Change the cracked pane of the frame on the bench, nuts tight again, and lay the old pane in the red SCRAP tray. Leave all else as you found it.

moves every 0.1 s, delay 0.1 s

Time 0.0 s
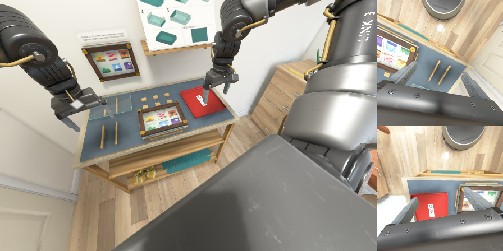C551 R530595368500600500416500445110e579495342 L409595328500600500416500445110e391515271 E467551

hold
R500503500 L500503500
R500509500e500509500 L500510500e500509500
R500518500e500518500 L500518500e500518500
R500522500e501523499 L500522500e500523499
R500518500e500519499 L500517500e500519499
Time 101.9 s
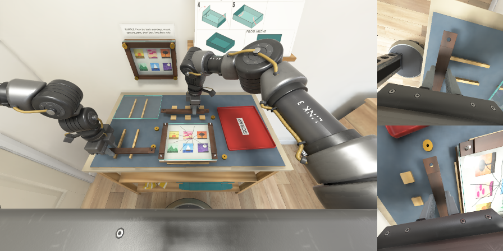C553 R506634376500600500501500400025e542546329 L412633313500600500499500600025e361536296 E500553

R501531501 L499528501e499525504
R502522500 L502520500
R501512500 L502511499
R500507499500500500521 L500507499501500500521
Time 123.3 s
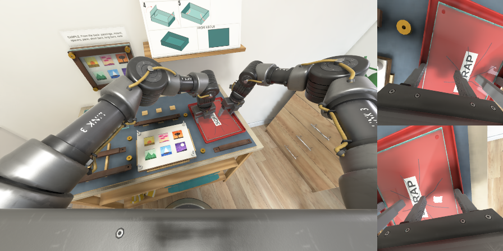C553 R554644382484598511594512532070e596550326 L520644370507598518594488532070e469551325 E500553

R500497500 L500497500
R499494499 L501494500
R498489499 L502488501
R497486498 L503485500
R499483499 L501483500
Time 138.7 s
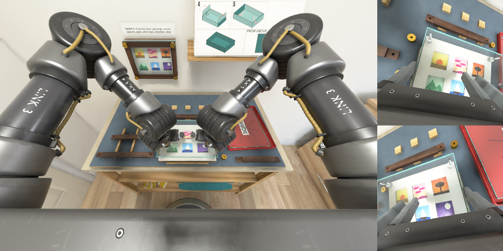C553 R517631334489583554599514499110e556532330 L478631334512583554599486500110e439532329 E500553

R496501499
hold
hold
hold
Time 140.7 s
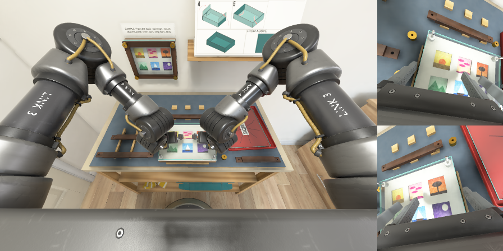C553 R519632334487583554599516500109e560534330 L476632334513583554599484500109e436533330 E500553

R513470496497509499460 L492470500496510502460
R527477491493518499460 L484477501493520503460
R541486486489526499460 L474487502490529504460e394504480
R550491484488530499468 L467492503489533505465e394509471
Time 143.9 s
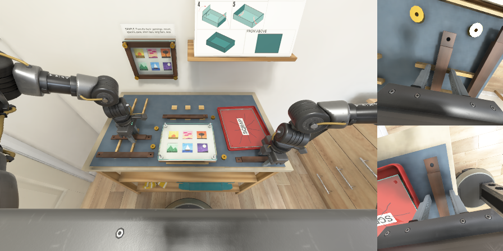C553 R587646310500600500501500400046e638548296 L428643339500600500500500400046e383539316 E500553

R500500500500500500460 L500499501500500500460
R500500500500500500460 L500499500500500500460
R500500499500500500460 L501499500500500500460
L500500500500500500460
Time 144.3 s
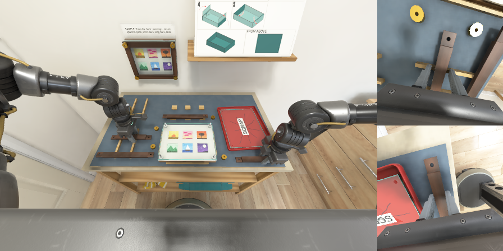C553 R587646310500600500501500400025e638548296 L428642339500600500500500400029e383540316 E500553

L500500500500500500471
hold
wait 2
R500494500 L500494500
R500486500 L500487500
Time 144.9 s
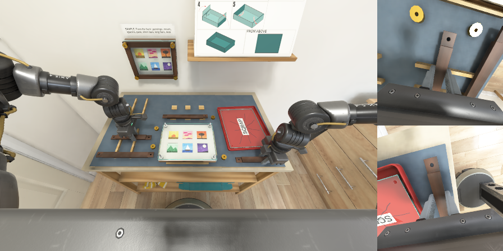C553 R587646310500600500501500400025e638548296 L428642339499600500500500400025e383540316 E500553

R500474501 L500477500
R498464501500499500500 L501471499500498500500
R489459505500492500500 L506467499500492500500
R478461510500483500500 L514469499500483500500
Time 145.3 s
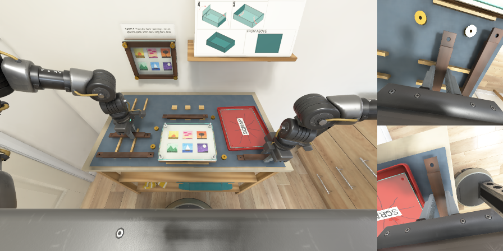C553 R586636310500600500502500400025e638540295 L429634339500600500501500400025e382533314 E500553

R464473517500472500500 L524478500500473500500
R453485523500465500500e457482540 L531489500499464500500
R446495526500460500500e448487545 L535496500499459500500
R445498526500459500500 L535499500500458500500
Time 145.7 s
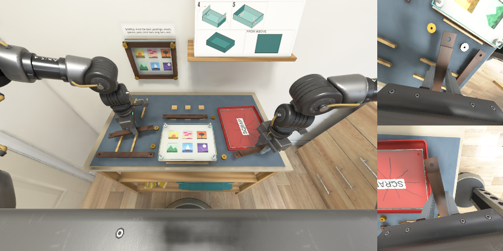C553 R572626317500600500539500408025e624532308 L438626338500600500538500407025e389530318 E500553

R444499526500458500500 L536499499501458500500
R445499525500459500500 L536500498500458500500e530503514
R445501526500459501500 L536500498500458500500e530502513
R446502526500459501500 L536502499500458499500e531505512
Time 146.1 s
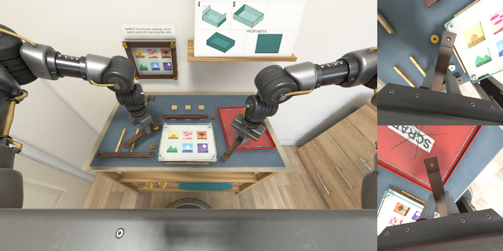C553 R551626327501600500581499442025e603531321 L451626338500600500581500441025e400531323 E500553

R448505525500460501500 L534505499501460500500
R452507522501463500500 L531507499500463500500
R464509516501472500500 L523509499500473500500
R477509511501482500500 L515510499500482499500
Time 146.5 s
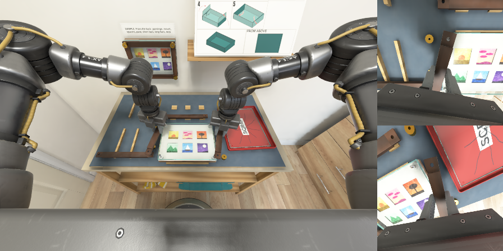C553 R532628336500600500599500489025e584533328 L464628338500600500599500488025e411535327 E500553

R490507505 L507507499
L503502500500497500500
R501500499500500501500
hold
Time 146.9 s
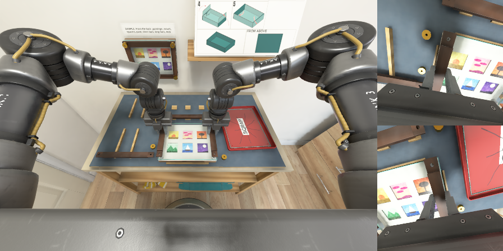C553 R527630338500600500600500500025e581534329 L467630338500600500600500499025e412537328 E500553

hold
R500500500
L500501500
R500502500 L500502499
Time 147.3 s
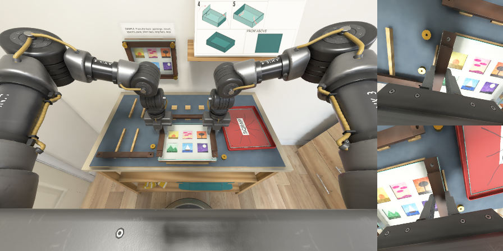C553 R528630337499600500600501500025e582534328 L467630338500600500600500499025e412537328 E500553

R500504500 L501503499
R500506500 L501505499
R500507500e497502501 L500507500
R501507500 L499508500
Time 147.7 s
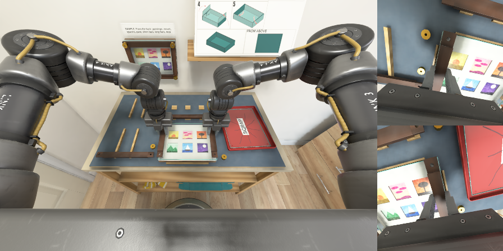C553 R528632338500600500600500500025e582536329 L467632338500600500600500499025e412538328 E500553

R501508500 L499507500
R501507500 L499507499
R501507500 L499507500
R501508499 L499509500
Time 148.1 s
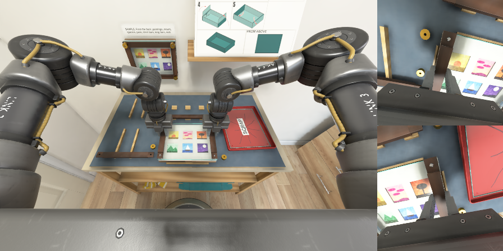C553 R528635338499600500600501500025e582537329 L467635338500600500600500499025e412541329 E500553

R500508499 L499508500
R500505500500500499500
hold
hold
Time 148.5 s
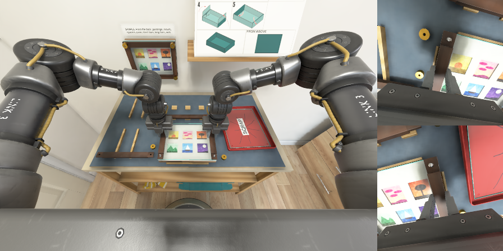C553 R528637338500600500600500500025e581539329 L467637338500600500600500500025e412542329 E500553

R500501500500500500521 L500501500500500500521
L499501500
hold
hold
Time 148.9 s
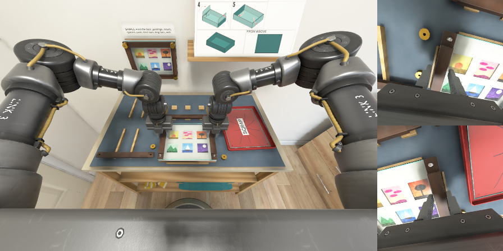C553 R528637338500600500600500500039e581539329 L466637338500600499600500500046e413542329 E500553

L501499500
hold
hold
hold
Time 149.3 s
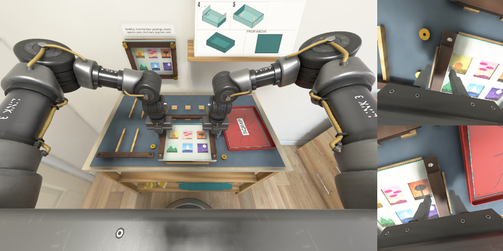C553 R528637338500600500600500500046e581539329 L467637338500600500600500500046e412542329 E500553

R500492500 L500492500
R499483501500501500500 L498484499500498500500
R497475506500509500500 L491476496501491500500
R493473512500518500500 L481473491501482500500e480472490
R486477523500529500500 L467476485500472500500e469471485
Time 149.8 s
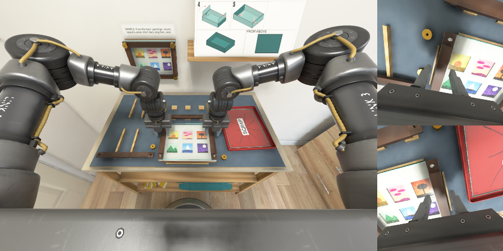C553 R528632338500600500600500496046e581536329 L465632337500600500600500504046e411539328 E500553

R481483531500535500500 L454482480499464500500e457478480
R478490536500538500500 L447490477499461500500e448492477
R478494537500539500500e469502504 L445495477500461500500e446498474
R478498537500539500500e464499503 L445498477500462500500e446501470
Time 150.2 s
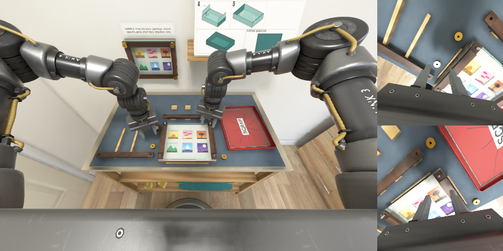C553 R522625349500600500590500456046e575533329 L450624331500600500589500545046e396530321 E500553

R479500538500538500500e462502502 L445500476499461500500e446503466
R479503538501539500500 L445502476499460500500
R479506537501540500500 L446505477499460501500
R479513535501541500500 L449511478500459501500
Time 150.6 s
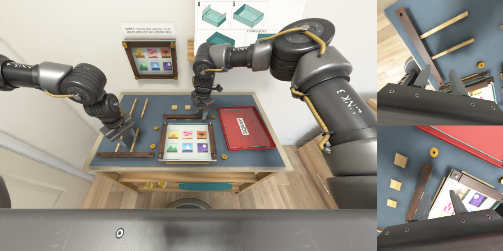C553 R513625363500600500556500417046e561534330 L429624322501600500556499583046e375531308 E500553

R482519531500539500500 L456516481500461500500
R488522522500531500500 L469519486500469500500
R494520512501521500500 L483517492499479500500
R499513505501510500500 L495510497500490501500
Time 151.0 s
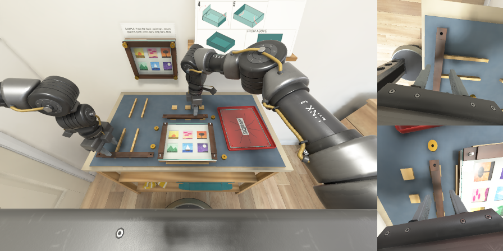C553 R507631375500600499509499400046e544545330 L413630314501600500509500600046e360538294 E500553

L500504499
hold
L500500500500500500500
R498499499 L499500500
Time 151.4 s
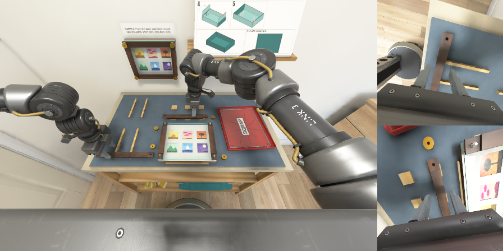C553 R506634376500600500500500400046e542548329 L411632313500600500500500600046e359540294 E500553

hold
hold
L501499500
hold
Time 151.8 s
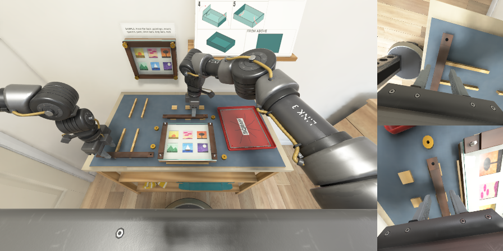C553 R506634376500600500500500400046e542548329 L411632314500600500500500600046e359540294 E500553

hold
hold
R501506500 L501507500e502501503
R501513500 L501514500
R501520500 L501520500
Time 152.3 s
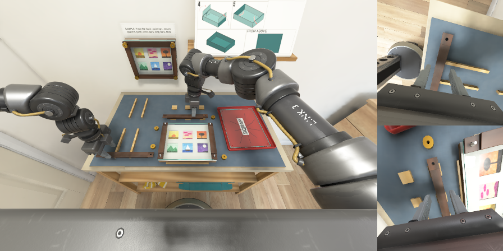C553 R506635376500600500500500400046e542549329 L411634314500600500500500600046e360541295 E500553

R500521500 L500521500
R500518500 L500518499
R500514500 L499513499
R500507500 L500507500
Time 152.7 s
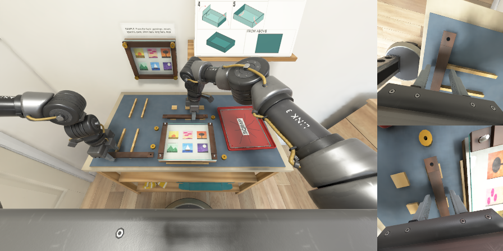C553 R506642376500600500500500400046e541554329 L411641313500600500500500600046e360544296 E500553

hold
hold
R501500500500500500460 L500500499500501500460
R501500500500500500460 L500500499500501500460
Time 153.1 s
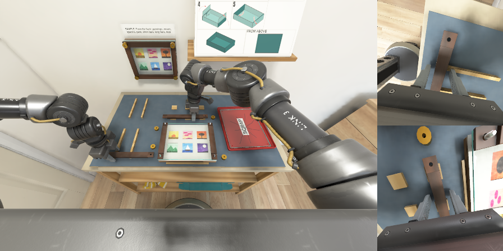C553 R506644376500600500500500400046e540555329 L411643314500600500500500600046e360546296 E500553

R501500500500500500460 L500500499500500500460
R500500500500500500461 L500499500500500500465
hold
hold
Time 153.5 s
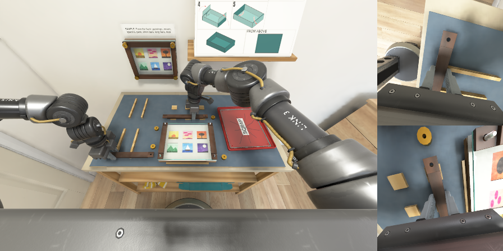C553 R506644376500600500500500400025e541555329 L411643313500600500500500600025e360546296 E500553

hold
L501500500
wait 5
R500494500 L500494500
R500487500 L500487500
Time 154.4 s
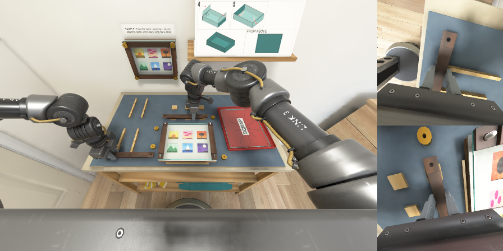C553 R506644376500600500500500400025e541555329 L411642313500600500501500600025e360545296 E500553

R500475500 L500476500
R501466498 L502469499
R501462496e510467501 L513466498e509475505
R502466492e511466500 L527470498
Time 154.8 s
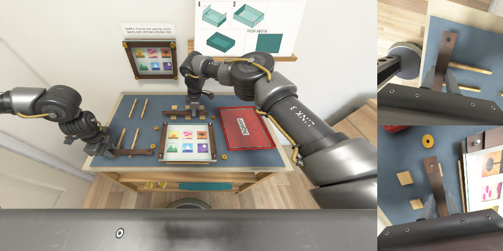C553 R506634376500600500500500400025e542550329 L412633313500600500500500600025e359541294 E500553

R503477488e516475501 L543479498
R504488486 L553489498
R503496484 L558496497
R504498484e515491501 L559498497
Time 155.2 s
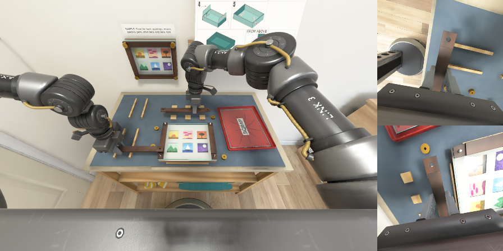C553 R507626371500600500500500400025e550539330 L430626313500600500500500600025e376532309 E500553

R502498484e513490500 L557498497
R502499483e512490500 L557499496
R502499483e512495501 L557500496
R504500484 L558501496
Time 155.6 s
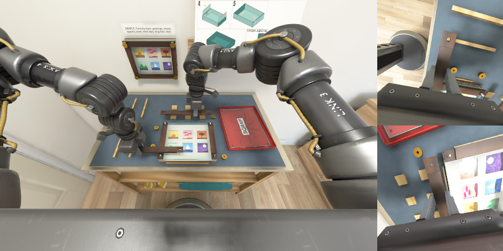C553 R508626365500600500500500400025e555536330 L452626311500600500501500600025e399531323 E500553

R504502484 L559502497
R504503484 L558503497e563499514
R503505484 L555504497
R503506486 L549506497
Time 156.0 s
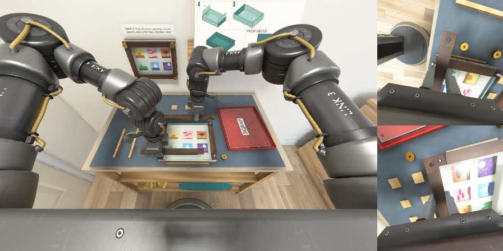C553 R509626359500600500500500400025e558536330 L471627310499600500501500600025e418531328 E500553

R502509489 L537508497
R500509493 L523509499
R500507497 L510506500
hold
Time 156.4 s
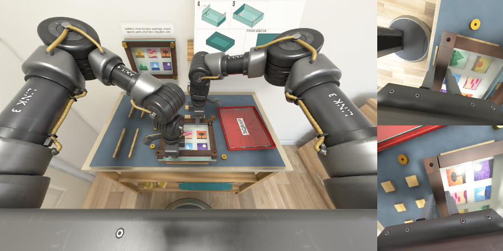C553 R510630355500600500500500400025e561538331 L485630310500600500500500600025e434534330 E500553

hold
hold
hold
R500501501 L500501500
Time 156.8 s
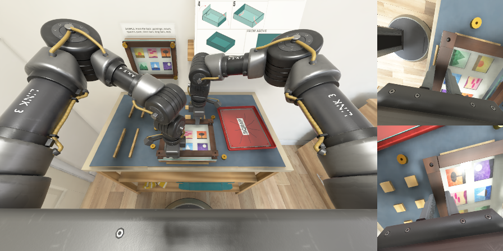C553 R510630355500600500500500400025e561538331 L485630310500600500501500600025e435534330 E500553

R500502501 L500503500
R500504500 L500505500
R500506500 L500506500
R500507500500501500500 L500507500
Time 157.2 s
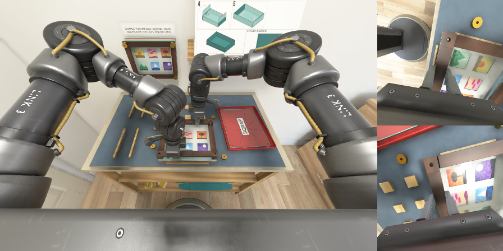C553 R510631356500600500500500400025e561539331 L485632310500600500501500600025e435535330 E500553

R500508501 L500508499
R500507501 L500508499
R500507501 L500507498
R500507501 L500507499
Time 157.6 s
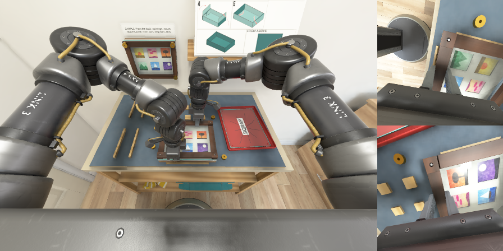C553 R510634356500600500500500400025e561542331 L485635310500600500501500600025e435538331 E500553

R500508500 L500508499
R500506500 L500507499
hold
hold
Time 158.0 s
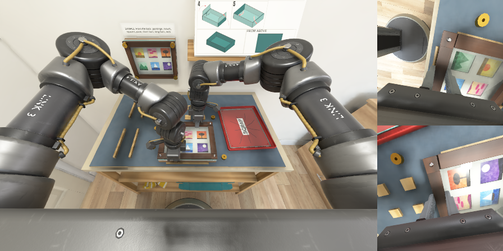C553 R510637356500600500500500400025e560543331 L485637309500600501501499600025e436540331 E500553

hold
R500501500500500500521 L500500499499500500521
hold
hold
hold
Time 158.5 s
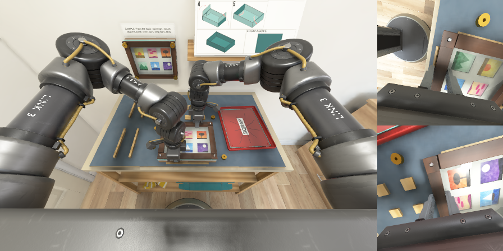C553 R510637356500600500500500400042e560543331 L485637309500600500501500600043e436540331 E500553

hold
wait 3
R500492500 L500492500
R500483501500498500494 L499484501500499500494
R504475503500487500500 L495476506500498500500
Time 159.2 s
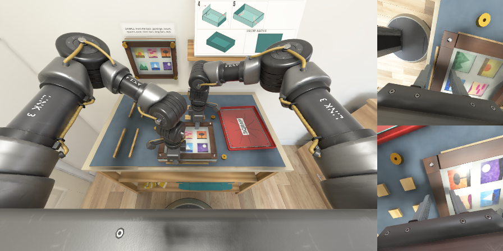C553 R510635356500600500500500400046e560541331 L485635309500600500501500600046e435538330 E500553

R508474505500472500500e504472496 L490474513500497500500
R514478510500457500500 L483477524500495500500
R518484514500449500500 L478484532500493500500
R521490517500444500500 L474491538500493500500e465491495
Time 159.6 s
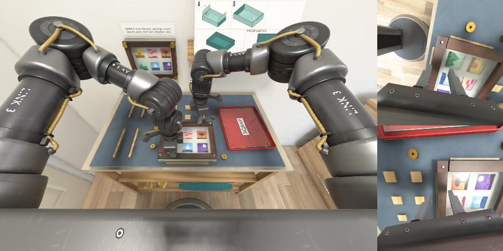C553 R513626359500600500539500408040e563532330 L480626316500600500496500600040e425531329 E500553

R522494518500443500500 L473494540500493500500e468493494
R523497517500442500500 L473497541500493500500e471495494
R523499517501442500500 L472499540500493500500e474501495
R523500518501443500500e508498499 L472501540501493500500e477502496
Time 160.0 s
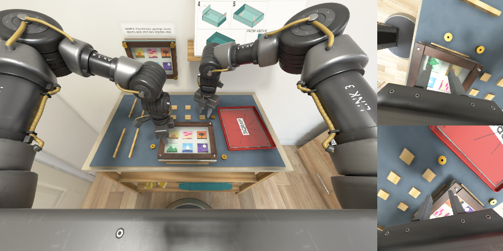C553 R521624364500600499587500451040e564527329 L471624329500600499487501599040e416529327 E500553

R522503518501442500500e510507502 L472503539501493500500
R522507516500442500500e512514503 L474507538500493500500
R521510516500442500500e510515503 L475510537500493501500
R519516514500444500500e507520504 L478516532500493501500
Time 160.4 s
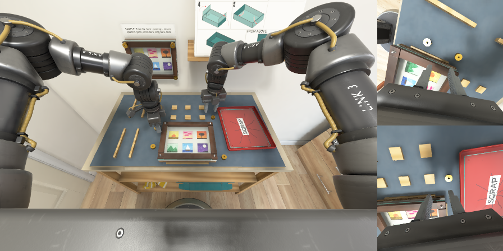C553 R530626372500600500594500533040e568530329 L460626346501600499477501597040e408532326 E500553

R515522511500448500500e505522504 L482521526501494500500
R509523507500460500500e501522504 L488523517501495500500
R505520504501473500500e498515503 L493520509
R502512501501486500500 L498512503
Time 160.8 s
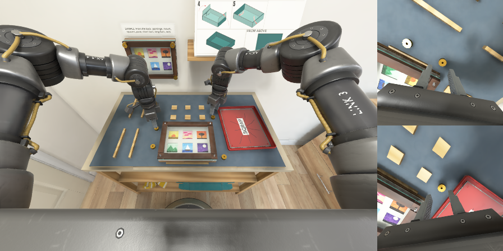C553 R535633375500600499561501579040e569536330 L454633354500600500470500596040e406536326 E500553

hold
R500500499
L500499500500499500500
hold
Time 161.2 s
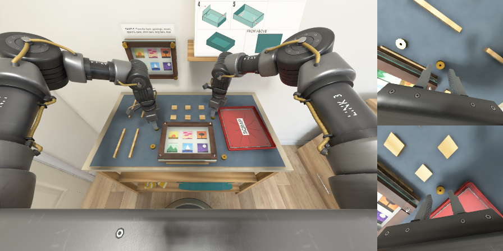C553 R536636376500600500551500586040e569538331 L453636355500600500470500595040e407539327 E500553

hold
R500507500e500508501 L500507500
R500514500e500517502 L500514500
R500521500e498520502 L500520500
